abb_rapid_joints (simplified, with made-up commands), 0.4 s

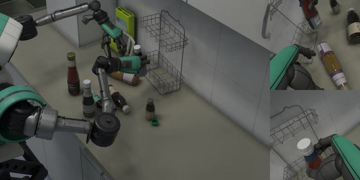R joints 78 34 -72 103 7 -72 142, 671 -47 198, 72 54 -44, 63 -77 10, 36, tips 16 25 124, 24 73 125, 6 78 125, -10 43 56, -22 42 51. L joints 96 27 -74 47 106 -75 -50, 671 157 136, 0 1 -100, -40 92 1, 95, tips 15 8 124, 23 -102 126, 6 -102 125, -10 -40 66, -21 -39 59. Torso joints 224. Camera -303 -1362 1287, 47 64 -61, 81 -58 1
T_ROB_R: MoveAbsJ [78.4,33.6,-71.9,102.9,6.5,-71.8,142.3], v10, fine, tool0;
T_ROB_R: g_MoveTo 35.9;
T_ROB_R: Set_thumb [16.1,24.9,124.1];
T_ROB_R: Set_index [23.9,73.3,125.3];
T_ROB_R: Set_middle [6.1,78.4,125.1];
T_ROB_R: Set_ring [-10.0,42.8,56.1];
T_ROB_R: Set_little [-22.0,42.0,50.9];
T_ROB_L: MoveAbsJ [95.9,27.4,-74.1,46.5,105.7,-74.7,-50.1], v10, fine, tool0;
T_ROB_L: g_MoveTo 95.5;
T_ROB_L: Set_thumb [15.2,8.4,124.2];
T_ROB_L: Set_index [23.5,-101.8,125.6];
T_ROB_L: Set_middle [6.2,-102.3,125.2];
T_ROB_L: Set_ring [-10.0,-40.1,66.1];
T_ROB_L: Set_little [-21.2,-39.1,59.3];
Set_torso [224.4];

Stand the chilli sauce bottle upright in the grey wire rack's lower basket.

T_ROB_R: MoveAbsJ [79.0,26.9,-72.1,97.4,-1.5,-81.1,148.1], v80, fine, tool0;
T_ROB_R: g_MoveTo 21.1;
T_ROB_R: Set_thumb [22.1,66.3,104.8];
T_ROB_R: Set_index [20.9,51.6,119.2];
T_ROB_R: Set_middle [5.4,57.6,118.8];
T_ROB_R: Set_ring [-10.1,43.1,56.1];
T_ROB_R: Set_little [-21.6,42.1,50.8];
T_ROB_L: MoveAbsJ [95.9,27.5,-74.1,46.8,105.6,-74.7,-50.0], v10, fine, tool0;
T_ROB_L: g_MoveTo 95.0;
T_ROB_L: Set_thumb [15.3,8.3,124.2];
T_ROB_L: Set_index [23.4,-101.8,125.6];
T_ROB_L: Set_middle [6.0,-103.0,125.1];
T_ROB_L: Set_ring [-10.0,-40.2,66.2];
T_ROB_L: Set_little [-20.9,-39.1,59.3];
